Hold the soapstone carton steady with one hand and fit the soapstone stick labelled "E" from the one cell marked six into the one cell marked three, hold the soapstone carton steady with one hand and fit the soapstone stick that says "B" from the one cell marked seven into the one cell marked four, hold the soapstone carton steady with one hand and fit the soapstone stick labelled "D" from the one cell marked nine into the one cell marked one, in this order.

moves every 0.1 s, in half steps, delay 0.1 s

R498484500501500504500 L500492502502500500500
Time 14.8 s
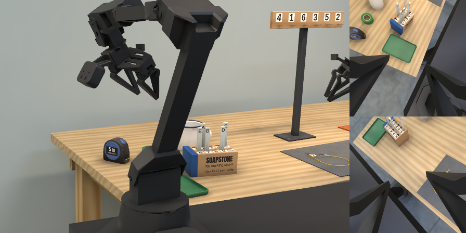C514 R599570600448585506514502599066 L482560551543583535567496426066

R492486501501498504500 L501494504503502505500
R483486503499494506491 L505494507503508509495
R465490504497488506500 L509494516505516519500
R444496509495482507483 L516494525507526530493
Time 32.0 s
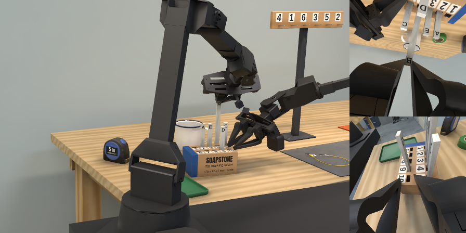C514 R538606606428554457447497585024 L528576614478558578405505470011

L504508501
L504508501
L504510501
hold
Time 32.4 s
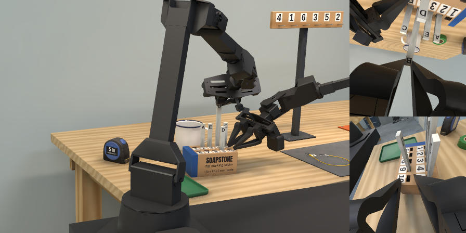C514 R538606606428554457447497585024 L528578614478558578405505470011

hold
hold
hold
L500510498502500500500
L500522498504498499500
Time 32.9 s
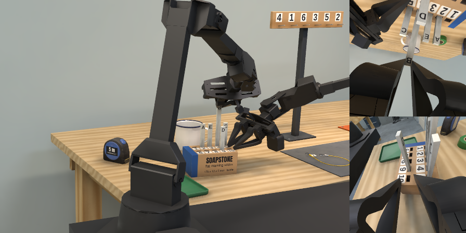C514 R538606606428554457447497585024 L528579614478558578405505470011

L501540496
L500550498
L502554498
L500550500
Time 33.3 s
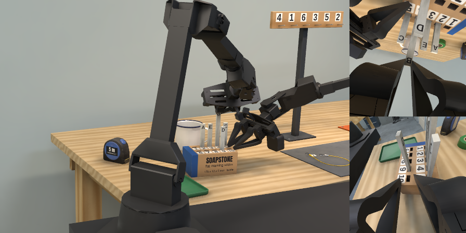C514 R538606606428554457447497585024 L528585613477557579405506468011

L500540500
L500528500502502502510
L500516500502502502506
hold
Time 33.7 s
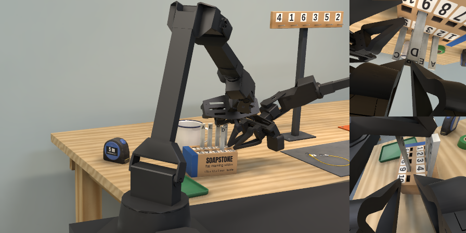C514 R538606606428554457447497585024 L527592613477557579405506468021

hold
L502498500500502500500
hold
hold
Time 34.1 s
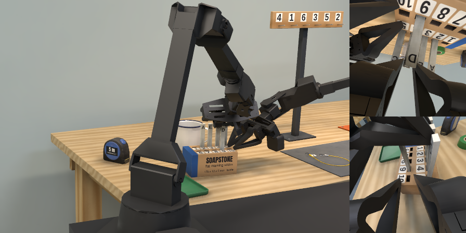C514 R538606606428554457447497585024 L527593613477557579405505469017

hold
hold
hold
L501462504507500497500
L503432507511500496500
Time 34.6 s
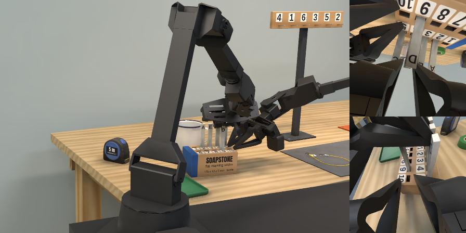C514 R538606606428554457447497585024 L528593613477557579405505469017

L503412509
L505396505513500494505
L508398489511500494500
L512412467507500495500
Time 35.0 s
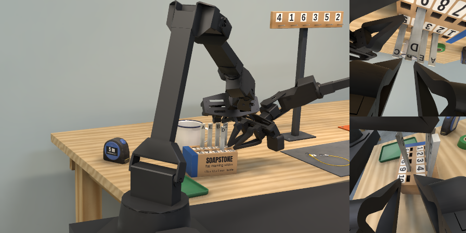C514 R538606606428554457447497585024 L528587613477557579405505469022

L516428454505500495500
L515450448503500496500
L513484462500500500500
L508512477498500502500
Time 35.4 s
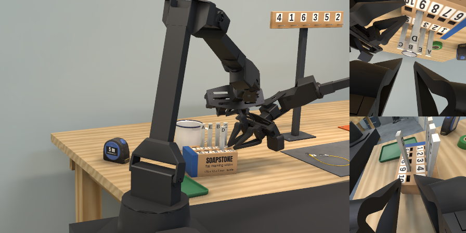C514 R538606606428554457447497585024 L530584606477558578405504469022

L504518490
L503518496
hold
L502506498500502502500
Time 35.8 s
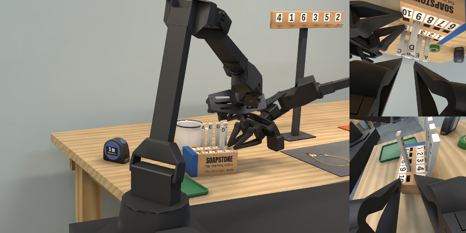C514 R538606606428554457447497585024 L530587605476558578405504468022

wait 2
L502498500
L502500500
L502506500
L502510500
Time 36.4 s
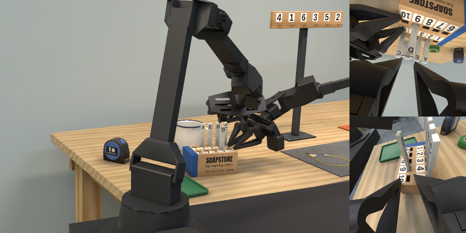C514 R538606606428554457447497585024 L530587605476559578405503469022

L502514500
L502514500
L502516500
L502514500
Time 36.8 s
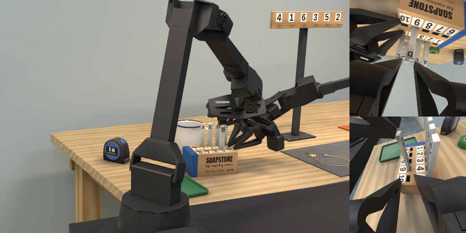C514 R538606606428554457447497585024 L530590605476559578405503469022

L502512500
L502508500
hold
hold
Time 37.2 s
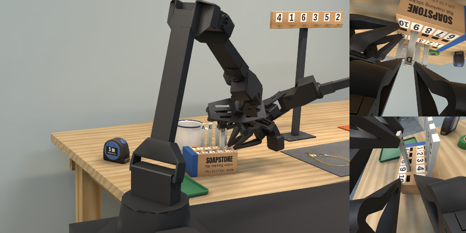C514 R538606606428554457447497585024 L530592605476559578405503469022

hold
L502498500502502500485
hold
hold
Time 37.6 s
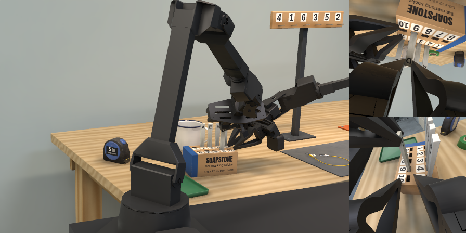C514 R538606606428554457447497585024 L530592605477558578405503469011

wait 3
L499464504507500497500
L499432508511500494500
L499408508
L499386508512500492500
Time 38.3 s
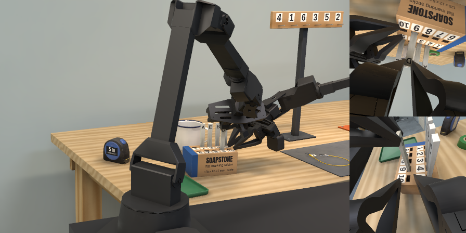C514 R538606606428554457447497585024 L530590605477558578405503469011

L497374506
L497374506
L497378504
L495384505
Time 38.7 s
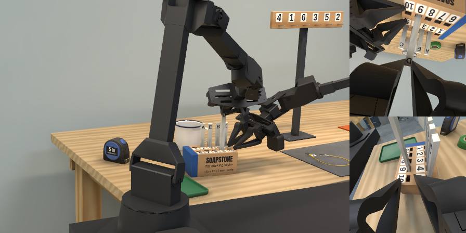C514 R538606606428554457447497585024 L530579605478558578405504470011

L488394512
L479404519
L457424515
L438438506509500495500
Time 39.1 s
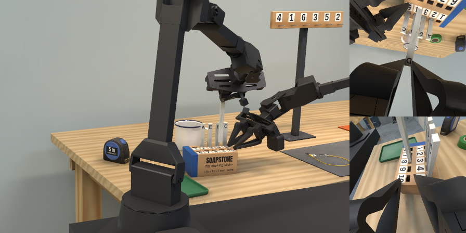C514 R538606606428554457447497585024 L528571607477558578405504469011

L425448499
L420462494
L432482507505500497500
L448500518502500500500
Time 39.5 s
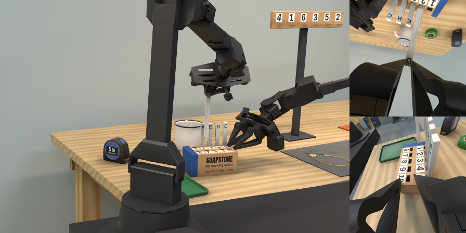C514 R538606607428554457447497585024 L517570607478558578405505469011

L467510517
L478520508500500502500
L487526502
L494522501
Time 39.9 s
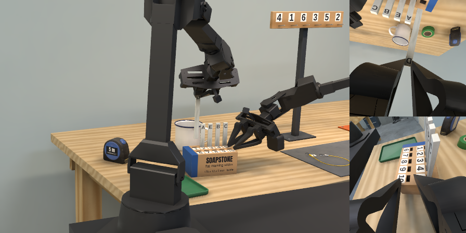C514 R538606607428554457447497585024 L513572609477558578405504469011

L496512501
hold
hold
hold
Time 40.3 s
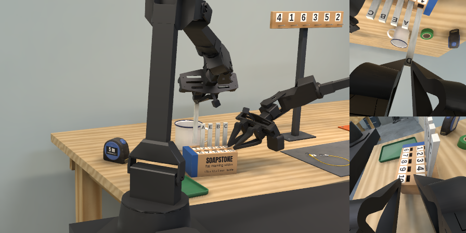C514 R538606607428554457447497585024 L512574609477558578405504469011

L498502502
L498508502
L498512502
L498514502
L498512502
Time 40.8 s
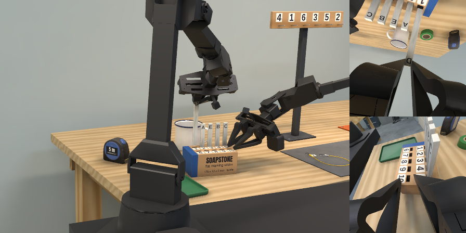C514 R538606607428554457447497585024 L512576609477558578405504469011

L498512502
L498512502
L498512502
L498510502
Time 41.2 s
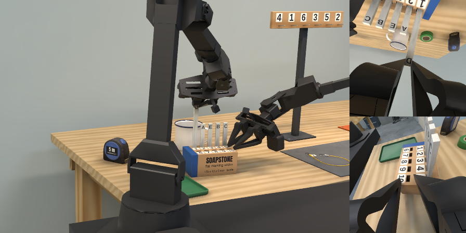C514 R538606607428554457447497585024 L512578609477558578405504469011

hold
hold
hold
L498508500502500498500
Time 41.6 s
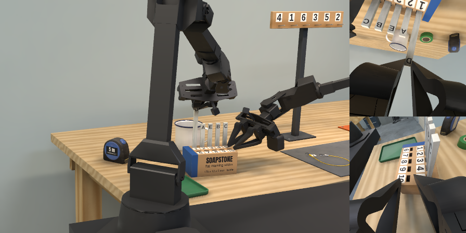C514 R538606607428554457447497585024 L512579609477558578405504469011

L496522499502498498500
L496538499
L498550500
L498554502
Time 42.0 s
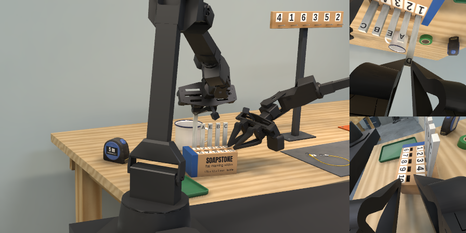C514 R538606607428554457447497585024 L512584609477558578406506468011

L500552502
L498540502
L498528500502502502510
L498516500502502502506
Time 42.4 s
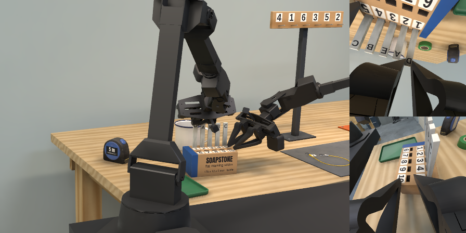C514 R538606607428554457447497585024 L512591609477558578405506468021

hold
L500502500500500500500
hold
hold
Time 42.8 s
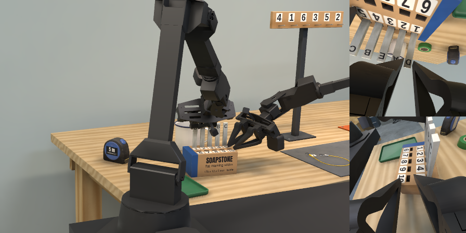C514 R538606607428554457447497585024 L512593609477558578405505468017

hold
L500496502
hold
L500490502
L501466506507502497500
L503436509513502496500
L503418509
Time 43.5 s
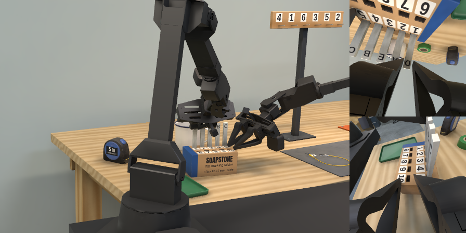C514 R538606607428554457447497585024 L511593609477558578405505468017

R508518501503498496500 L504406503
R504480503504498503500 L506406491
R501436504503500507500 L509408473509498495514
R510412510503500509500 L514408454
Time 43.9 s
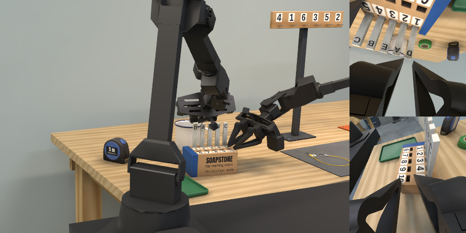C514 R538606606428554457447497585024 L512586608477557579405505469017

R521390518502500511511 L519410434507500497539
R536368528 L521416422
R548356539506500513524 L524422421507500495510
R560356543 L518432432
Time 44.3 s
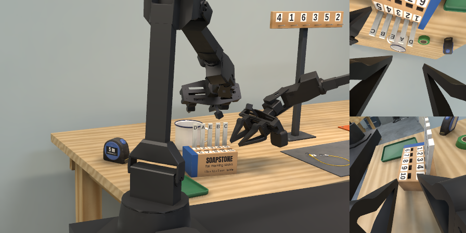C514 R542601608429555456447499585050 L515577599477557579405506469066

R566364544506500511509 L513444447
R559378536 L506456466
R546396528
R530414517
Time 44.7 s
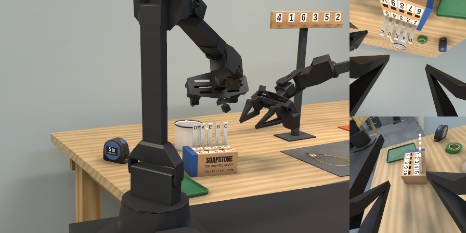C514 R552590615428554457447498585066 L517572591478557579405507468066

hold
hold
hold
hold
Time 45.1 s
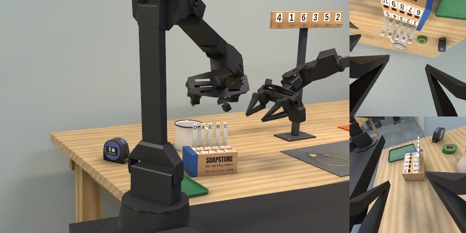C514 R554588616428554457447498585066 L517572591478557579405507468066

hold
hold
hold
hold
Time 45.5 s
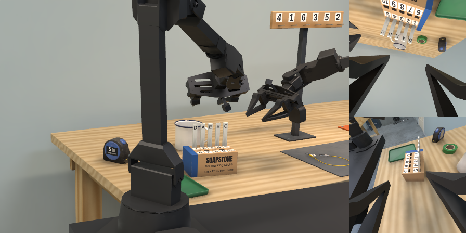C514 R554588616428554457447498585066 L517572591478557579405507468066

hold
hold
hold
hold
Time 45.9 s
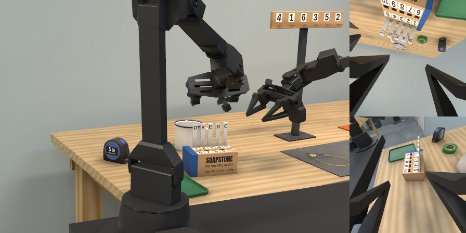C514 R554588616428554457447498585066 L517572591478557579405507468066

done
